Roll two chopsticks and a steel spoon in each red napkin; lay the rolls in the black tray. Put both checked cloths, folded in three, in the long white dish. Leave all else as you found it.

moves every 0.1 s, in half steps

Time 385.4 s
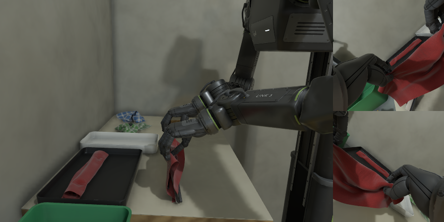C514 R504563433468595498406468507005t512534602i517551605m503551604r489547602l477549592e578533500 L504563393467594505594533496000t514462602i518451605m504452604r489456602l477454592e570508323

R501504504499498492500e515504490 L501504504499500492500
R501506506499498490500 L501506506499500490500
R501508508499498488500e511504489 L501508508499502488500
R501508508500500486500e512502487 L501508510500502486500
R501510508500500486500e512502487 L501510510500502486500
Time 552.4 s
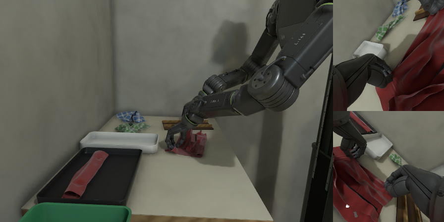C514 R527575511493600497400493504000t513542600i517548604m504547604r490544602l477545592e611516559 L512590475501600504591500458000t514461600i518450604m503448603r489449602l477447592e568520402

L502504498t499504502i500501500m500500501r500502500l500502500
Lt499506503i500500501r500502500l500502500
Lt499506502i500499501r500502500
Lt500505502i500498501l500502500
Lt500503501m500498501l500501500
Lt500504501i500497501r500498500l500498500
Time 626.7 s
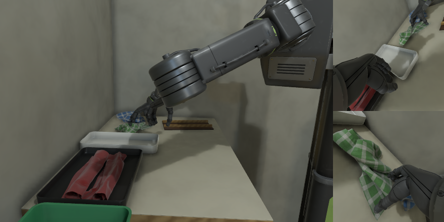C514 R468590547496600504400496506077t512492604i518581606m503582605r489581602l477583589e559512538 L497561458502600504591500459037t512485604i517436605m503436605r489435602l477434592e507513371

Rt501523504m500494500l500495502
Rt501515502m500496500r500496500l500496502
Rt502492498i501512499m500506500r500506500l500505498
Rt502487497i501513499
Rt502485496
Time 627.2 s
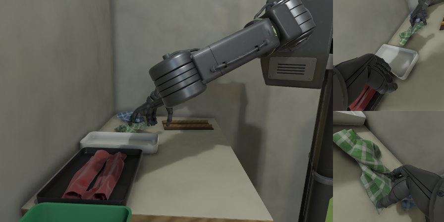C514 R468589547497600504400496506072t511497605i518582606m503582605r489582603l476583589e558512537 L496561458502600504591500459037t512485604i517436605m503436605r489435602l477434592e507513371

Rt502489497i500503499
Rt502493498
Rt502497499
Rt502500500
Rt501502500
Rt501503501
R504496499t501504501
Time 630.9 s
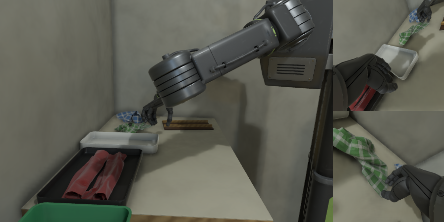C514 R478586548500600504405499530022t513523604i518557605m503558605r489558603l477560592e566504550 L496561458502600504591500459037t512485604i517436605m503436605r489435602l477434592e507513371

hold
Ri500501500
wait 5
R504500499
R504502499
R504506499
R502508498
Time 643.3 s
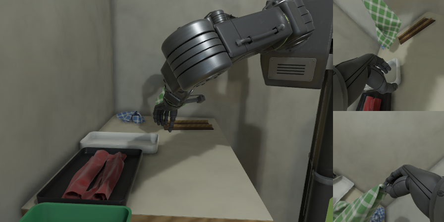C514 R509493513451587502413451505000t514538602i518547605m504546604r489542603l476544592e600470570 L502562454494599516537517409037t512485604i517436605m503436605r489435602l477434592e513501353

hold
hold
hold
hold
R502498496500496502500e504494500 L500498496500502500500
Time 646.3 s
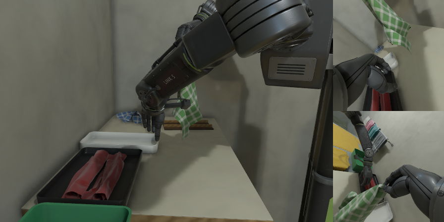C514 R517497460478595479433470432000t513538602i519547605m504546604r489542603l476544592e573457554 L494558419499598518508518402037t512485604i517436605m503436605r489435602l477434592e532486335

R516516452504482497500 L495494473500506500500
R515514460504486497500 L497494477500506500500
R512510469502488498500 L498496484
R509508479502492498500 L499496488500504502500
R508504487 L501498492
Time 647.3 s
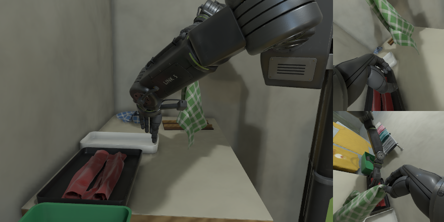C514 R520500451483597480441474424000t513538602i519547605m504546604r489542603l476544592e566456548 L493557414499598518503518402037t512485604i517436605m503436605r489435602l477434592e534485333

hold
R504500502 L504498502
hold
hold
R504498502 L502500502
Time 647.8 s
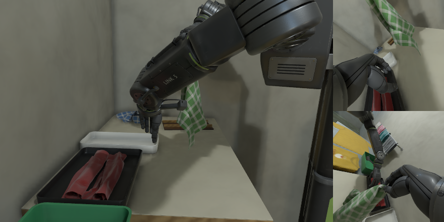C514 R520500451483597480441474424000t513538602i519547605m504546604r489542603l476544592e566456548 L493557414499598518503518402037t512485604i517436605m503436605r489435602l477434592e534485333

hold
hold
hold
hold
hold
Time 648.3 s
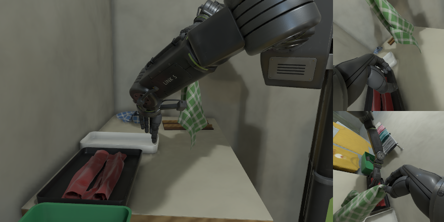C514 R520500451483597480441474424000t513538602i519547605m504546604r489542603l476544592e566456548 L493558414499598518503518402037t512485604i517436605m503436605r489435602l477434592e534485333

R504504502
R506508503
R507514505500500498500
R509520507
R513526512502498498500
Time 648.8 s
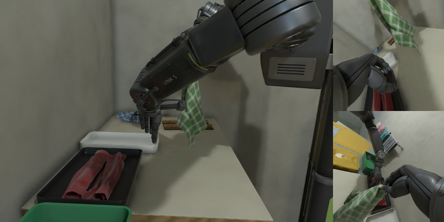C514 R520503452484597480440475424000t513538602i519547605m504546604r489542603l476544592e566458549 L493558414499598518503518402037t512485604i517436605m503436605r489435602l477434592e534485333

R515532512
R516538514502500498500
R518542516502500496500
R518544518502500496500
R520546521502500496500
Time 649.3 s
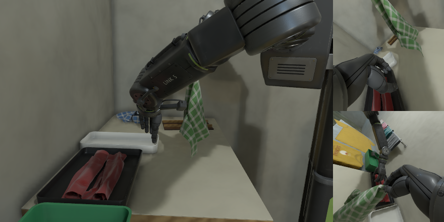C514 R523511455486597482441477423000t513538602i519547605m504546604r489542603l476544592e567463552 L493558414499598518503518402037t512485604i517436605m503436605r489435602l477434592e534485333

R519544523502500496500
R521544523504500497500e510520515
R521542525e511518511
R521542525504500497500
R521540527
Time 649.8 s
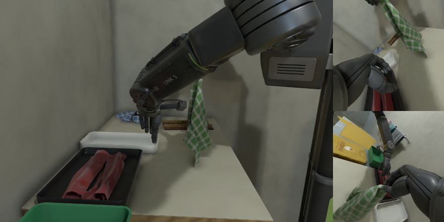C514 R527520460488598484440480423000t513538602i519547605m504546604r489542603l476544592e569468555 L493558414499598518503518402037t512485604i517436605m503436605r489435602l477434592e534485333

R521540527504500497500
R523540529
R523538529504500497500
R523538529
R522536531504500497500
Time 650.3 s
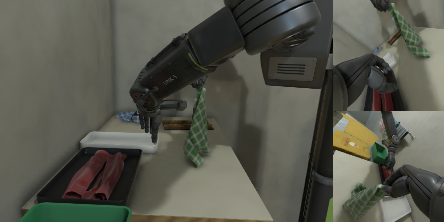C514 R531529466490599487439484422000t513538602i519547605m504546604r489542603l476544592e573473559 L493558414499598518503518402037t512485604i517436605m503436605r489435602l477434592e534485333

R522536531
R522534533504500497500
R522534533
R522534535504500497500
R524534535
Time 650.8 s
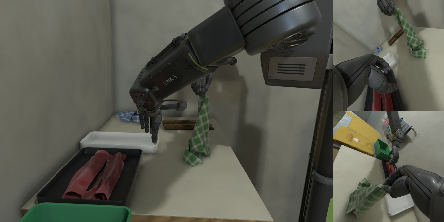C514 R535537473492599489439487422000t513538602i519547605m504546604r489542603l476544592e579477563 L493558414499598518503518402037t512485604i517436605m503436605r489435602l477434592e534485333

R524532535504500497500
R522528533
R518524530504500499500e525496513
R517520528e521498507
R515516524504500499500
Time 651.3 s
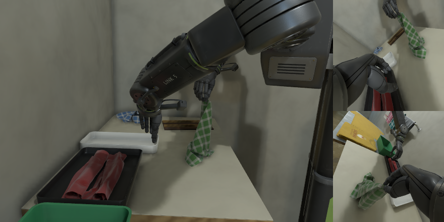C514 R539543480494599492439490422000t513538602i519547605m504546604r489542603l476544592e585478566 L493558414499598518503518402037t512485604i517436605m503436605r489435602l477434592e534485333

R512512518
R510508513
R507506509
hold
hold
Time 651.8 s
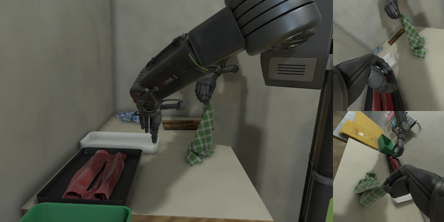C514 R540545482495600493439491421000t513538602i519547605m504546604r489542603l476544592e588479567 L493558414499598518503518402037t512485604i517436605m503436605r489435602l477434592e534486333

hold
R506502503
R507506505
R513510512
R516516516
R520520521
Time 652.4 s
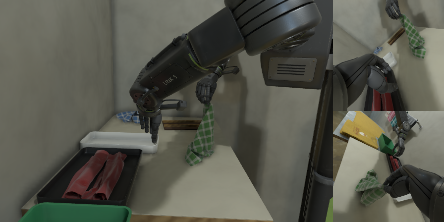C514 R542547484495600493439491421000t513538602i519547605m504546604r489542603l476544592e590480568 L493558414499598518503518402037t512485604i517436605m503436605r489435602l477434592e534486333

R523524525498500502500
R525526529
R526528531498500502500
R526528531498500502500
R526528531498500502500
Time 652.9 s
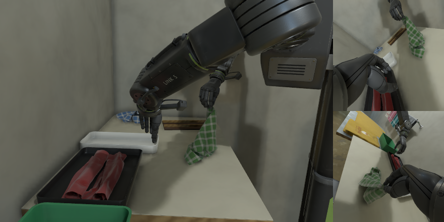C514 R546552490493599491439489422000t513538602i519547605m504546604r489542603l476544592e599483571 L493558414499598518503518402037t512485604i517436605m503436605r489435602l477434592e534486333

R526528531498500502500
R526528533498500504500e553514509
R526528533496500503500e558518507
R526528535e558520505
R526528535496500503500e558518503
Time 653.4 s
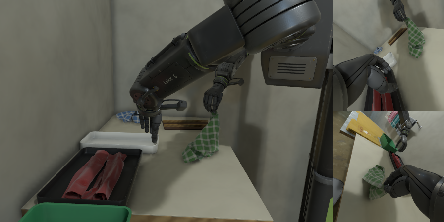C514 R551558497491599489439486422000t513538602i519547605m504546604r489542603l476544592e610486572 L493558414499598518503518402037t512485604i517436605m503436605r489435602l477434592e534485333

R524526535e556514503
R524526535496500503500e548508500
R524526535496500503500e547508498
R526526535493500505500e547504498
R526524537493500505500e545504495
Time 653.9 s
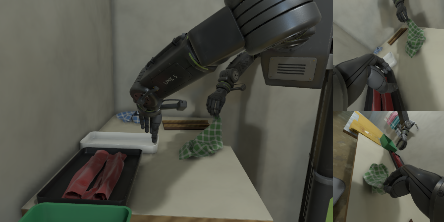C514 R556564504489598485440481423000t513538602i519547605m504546604r489542603l476544592e622488572 L493558415499598518503518402037t512485604i517436605m503436605r489435602l477434592e534485333

R524522537493500505500e545508493
R522520535495500505500e547514492
R520518531495500505500
R519516527495500505500
R513512522 L502498500
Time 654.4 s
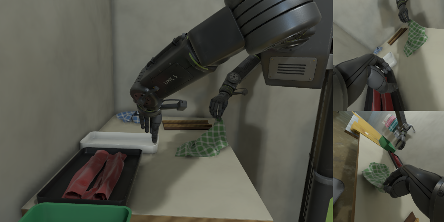C514 R560569511485597481440476424000t513538602i519547605m504546604r489542603l476544592e631490571 L493558415499598518503518402037t512485604i517436605m503436605r489435602l477434592e534485333

R510508515
R507504509498500502500
R503502504
hold
R502500500
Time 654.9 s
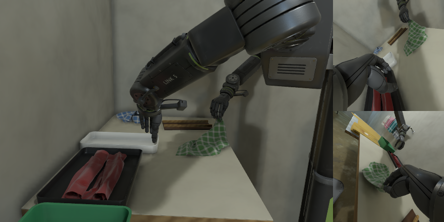C514 R561570514484597479440474424000t513538602i519547605m504546604r489542603l476544592e633491570 L493557415499598518503518402037t512485604i517436605m503436605r489435602l477434592e534485333

hold
hold
R498494498
R495490495502498498500
R489482493
R483476490504500499500
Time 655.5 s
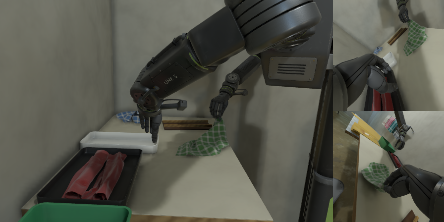C514 R560569513485597480441475423000t513538602i519547605m504546604r489542603l476544592e632491571 L493557415499598518503518402037t512485604i517436605m503436605r489435602l477434592e534485333

R477468487504500499500
R474464483504500497500
R468458482504500497500
R464456481504500497500
R462454481504500497500
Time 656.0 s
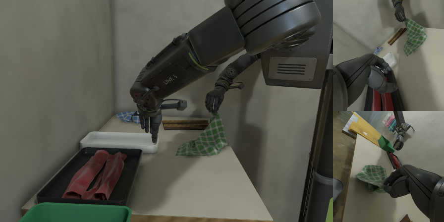C514 R554561510487598483440479423000t513538602i519547605m504546604r489542603l476544592e627488572 L493557415499598518503518402037t512485604i517436605m503436605r489435602l477434592e534485333

R460454481504500497500
R460454481504500497500
R460454481
R460454483502500498500
R460456485502500498500
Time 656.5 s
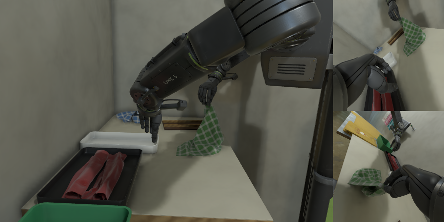C514 R546552506489598486440482422000t513538602i519547605m504546604r489542603l476544592e618486573 L493557415499598518503518402037t512485604i517436605m503436605r489435602l477434592e534485333

R458456485
R458458485502500500500
R456458484502500500500
R455458486
R455458486502500498500
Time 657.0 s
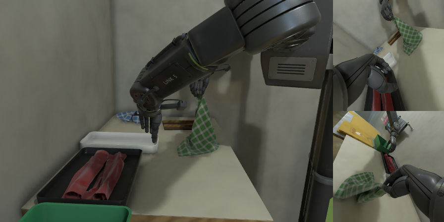C514 R535542503490599488440484422000t513538602i519547605m504546604r489542603l476544592e608482572 L493557415499598518503518402037t512485604i517436605m503436605r489435602l477434592e534485333

R455460486
R455460488
R455462488502500500500
R455464488
R457466491
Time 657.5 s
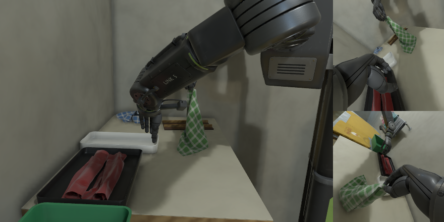C514 R525534500491599489440486421000t513538602i519547605m504546604r489542603l476544592e598478570 L493557415499598518503518402037t512485604i517436605m503436605r489435602l477434592e534485333

R463470491
R468474494
R476480495
R484486498
R492490499
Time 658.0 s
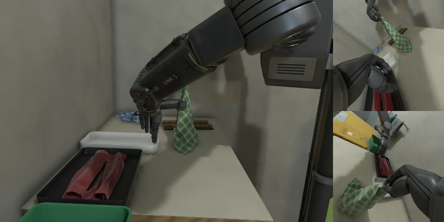C514 R518530499492599489440486422000t513538602i519547605m504546604r489542603l476544592e592476569 L493558415499598518503518402037t512485604i517436605m503436605r489435602l477434592e534485333

hold
hold
hold
hold
hold
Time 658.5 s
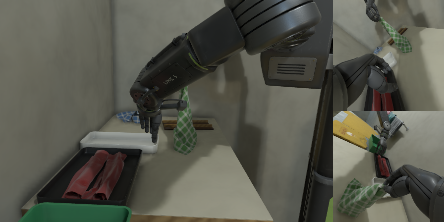C514 R517529499491599489440486422000t513538602i519547605m504546604r489542603l476544592e592476569 L493557415499598518503518402037t512485604i517436605m503436605r489435602l477434592e534485333

hold
hold
hold
hold
hold
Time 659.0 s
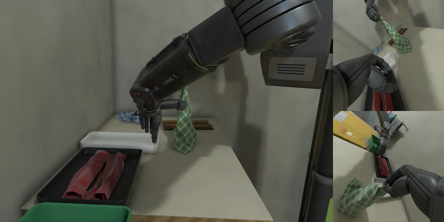C514 R517529499491599489440486422000t513538602i519547605m504546604r489542603l476544592e592476569 L493557415499598518503518402037t512485604i517436605m503436605r489435602l477434592e534485333

hold
hold
hold
hold
hold
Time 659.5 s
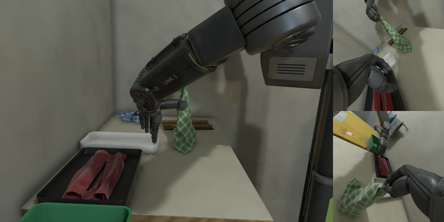C514 R517529499491599489440486422000t513538602i519547605m504546604r489542603l476544592e592476569 L493557415499598518503518402037t512485604i517436605m503436605r489435602l477434592e534485333

hold
hold
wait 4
R502500496
R503502492
R504504486
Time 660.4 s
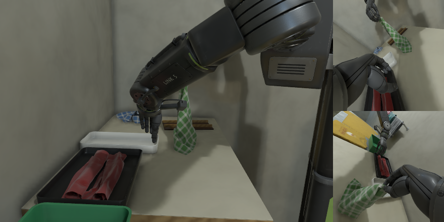C514 R517529498491599489440486422000t513538602i519547605m504546604r489542603l476544592e591476568 L493557415499598518503518402037t512485604i517436605m503436605r489435602l477434592e534485333

R506506483
R507510477
R509512473
R512516469500502500500
R514518469e481494492
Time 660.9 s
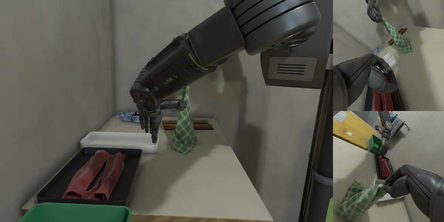C514 R519532493491599489439486422000t513538602i519547605m504546604r489542603l476544592e588476567 L493557415499598518503518402037t512485604i517436605m503436605r489435602l477434592e534485333

R518524470
R521526474
R527530479
R528530483
R530532486
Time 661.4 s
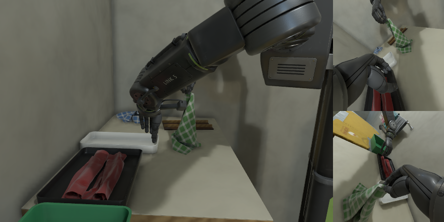C514 R522537488491599489439486422000t513538602i519547605m504546604r489542603l476544592e586477567 L493558414499598518503518402037t512485604i517436605m503436605r489435602l477434592e534485333

R532532488
R532532488
R532530488
R531530490
R533532492
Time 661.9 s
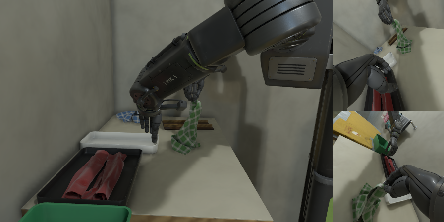C514 R529545485491599489439486422000t513538602i519547605m504546604r489542603l476544592e587483567 L493557414499598518503518402037t512485604i517436605m503436605r489435602l477434592e534485333

R533532494
R535532494
R535530494
R535530496
R535530496
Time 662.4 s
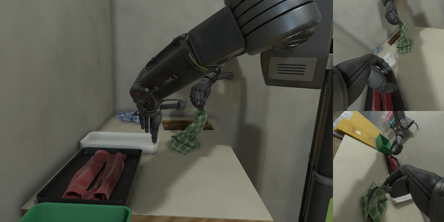C514 R536552484491599489439486422000t513538602i519547605m504546604r489542603l476544592e591489568 L493557415499598518503518402037t512485604i517436605m503436605r489435602l477434592e534485333

R535530496
R535530496
R535530496
R534530498
R534528498
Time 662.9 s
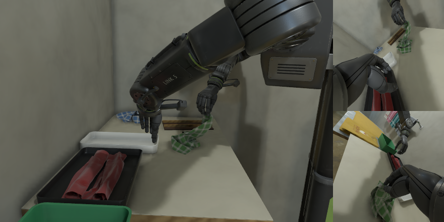C514 R543558483491599489439486422000t513538602i519547605m504546604r489542603l476544592e595495569 L493557415499598518503518402037t512485604i517436605m503436605r489435602l477434592e534485333

R534524500
R530522500
R526520501
R522516501
R518512500
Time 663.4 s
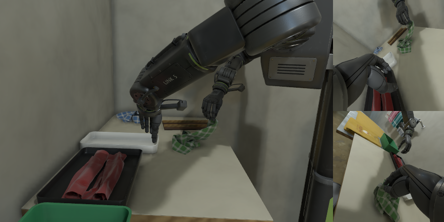C514 R548563484491599489439486422000t513538602i519547605m504546604r489542603l476544592e600499569 L493557415499598518503518402037t512485604i517436605m503436605r489435602l477434592e534485333

R514508502
R510506501
hold
hold
hold
R504498500 L503498506t500503500i500498500m500497500r500497500l500497500
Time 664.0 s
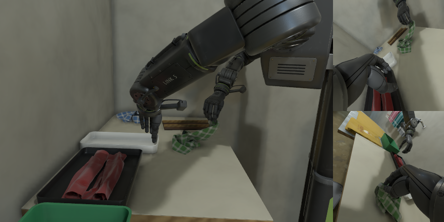C514 R549564484491599489439486422000t513538602i519547605m504546604r489542603l476544592e601500569 L493557415499598518503518402037t512485604i517436605m503436605r489435602l477434592e534485333

R506498503 L506498513498502500500t500504500i500496500m500496500r500496500l500496500
R507498505500502500500 L507498521t500504500
R507498509 L510498529498504500500
R509498509500502502500 L511498538
R511498511498502502500 L513498544500504500500
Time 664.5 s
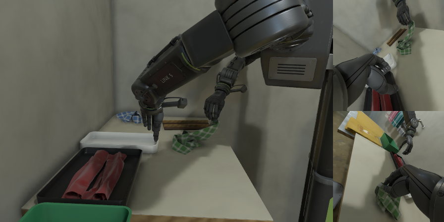C514 R550563485491599489438486423000t513538602i519547605m504546604r489542603l476544592e603500570 L494557420500599517501517401045t512489604i517432605m503432605r489432602l477430592e531486335

R514496514498504502500 L514498552500506500500
R516496516498504502500 L517498559498506500500
R516496516498504502500 L518498565498506500500
R516496516498504502500 L518498567498506500500
R516498516498504502500 L518498567500508500500e450504542
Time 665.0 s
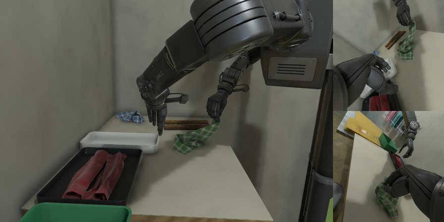C514 R553563488489599487436484425000t513538602i519547605m504546604r489542603l476544592e610499571 L497557433501599515497515401045t512489604i517432605m503432605r489432602l477430592e523489341

R516498518498504502500 L518498565500508500500e452502543
R516498518498504504500 L518498565498506500500
R516498518498504504500 L520498565498506500500
R516498518498504504500 L520498567498506500500
R516498518498504502500 L520498565498506500500
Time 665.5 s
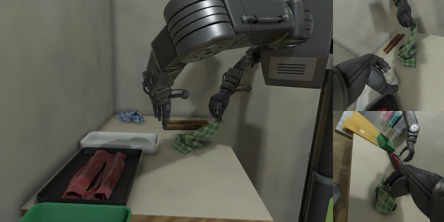C514 R556562492487598486434481427000t513538602i519547605m504546604r489542603l476544592e617497571 L501557447502599514492514401045t512489604i517432605m503432605r489432602l477430592e513489350

R514498518498504502500 L518500565498506502500
R514498518498504502500 L518500565500506502500
R514498518496504503500 L518500565500506502500
R514500518496504503500 L520502565500506500500
R514500518496504503500 L520504565498506500500e463504568
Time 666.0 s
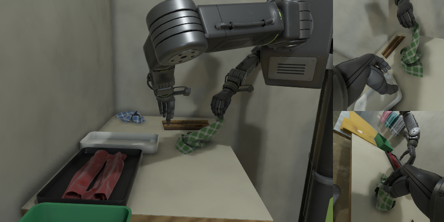C514 R559562496484597484432478430000t513538602i519547605m504546604r489542603l476544592e625494571 L504558461502599513487513402045t512489604i517432605m503432605r489432602l477430592e505491362

R514500518498504504500 L520506565498506500500
R514500518498504504500 L520506565498506502500
R514500518498504504500 L520508563498506502500
R514500518498504504500 L520510563498506502500
R512498518496506503500 L520510563498506500500
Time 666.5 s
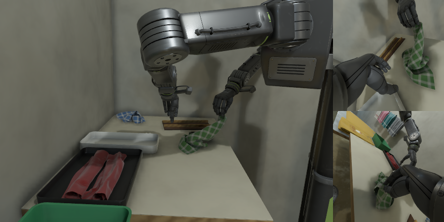C514 R561562500481597482431474432000t513538602i519547605m504546604r489542603l476544592e631492571 L508560475502599510483510402045t512489604i517432605m503432605r489432602l477430592e499493377

R512498518 L518512563500506500500
R512500518496504503500 L519512561500506502500
R510500515498504504500 L517512555
R510500513498504504500 L516510548498504502500
R509498511 L515508540
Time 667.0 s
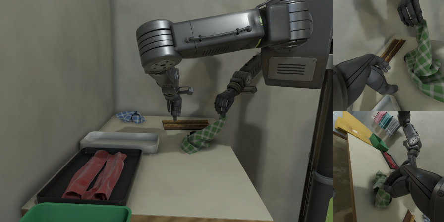C514 R563562504479596481430471435000t513538602i519547605m504546604r489542603l476544592e637490569 L511562486502600509479509403045t512489604i517432605m503432605r489432602l477430592e496496390

R509500509498502502500 L512506534498504500500
R505500507 L509506527
R506500503 L506504521
L505502511
R502498498
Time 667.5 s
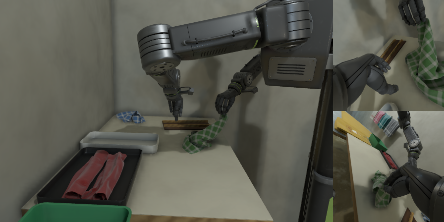C514 R564562506478595480429470436000t513538602i519547605m504546604r489542603l476544592e640489569 L513564492503600508478508403045t512489604i517432605m503432605r489432602l477430592e496498397

hold
R500498498500500502500 L502498498
hold
hold
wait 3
L501500494
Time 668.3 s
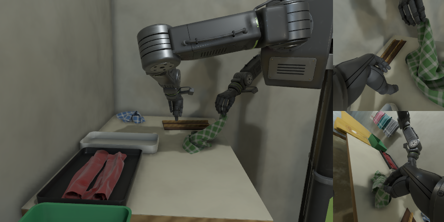C514 R564562506477595480430469436000t513538602i519547605m504546604r489542603l476544592e640489569 L513564493503600508478508403045t512489604i517432605m503432605r489432602l477430592e496498397

hold
hold
L500498496
hold
hold
L506500503t500503500i500498500m500497500r500497500l500497500e499496510
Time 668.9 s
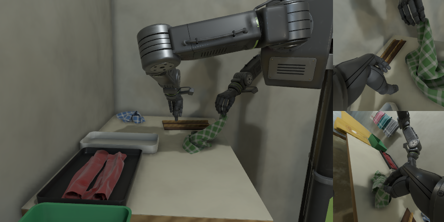C514 R564562506477595480430469436000t513538602i519547605m504546604r489542603l476544592e640489569 L513564492503600508478508403045t512489604i517432605m503432605r489431602l477430592e496498397

L513504510500500502500
L524508519i500498500m500498500
L531512526498500504500
L537516531498500504500
L540520533496500503500
